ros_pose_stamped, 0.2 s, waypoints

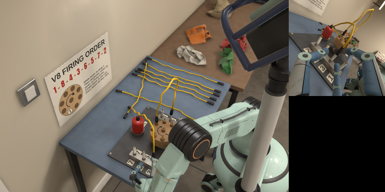R 283 293 934, 45 -89 -11, -88 -46 13, 49, tips 0 -33 147, 28 16 147, -28 17 147. Base. Camera -7 830 1904, 37 -63 -69, -86 -52 1
pose: {position: {x: 0.2828, y: 0.2930, z: 0.9339}, orientation: {x: 0.658, y: -0.350, z: 0.543, w: 0.386}}
gripper: {position: 0.0492}
thumb: {thumb_x: 0.0000, thumb_y: -0.0325, thumb_z: 0.1468}
index: {index_x: 0.0281, index_y: 0.0161, index_z: 0.1465}
middle: {middle_x: -0.0283, middle_y: 0.0166, middle_z: 0.1467}
base: {forward: 0.0000, left: 0.0000, turn_left: 0.000}

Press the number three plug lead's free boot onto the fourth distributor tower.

pose: {position: {x: 0.3086, y: 0.3093, z: 0.9540}, orientation: {x: 0.738, y: -0.360, z: 0.466, w: 0.330}}
thumb: {thumb_x: 0.0000, thumb_y: -0.0324, thumb_z: 0.1468}
index: {index_x: 0.0281, index_y: 0.0160, index_z: 0.1466}
middle: {middle_x: -0.0283, middle_y: 0.0170, middle_z: 0.1468}
base: {forward: -0.0002, left: 0.0000, turn_left: 0.000}
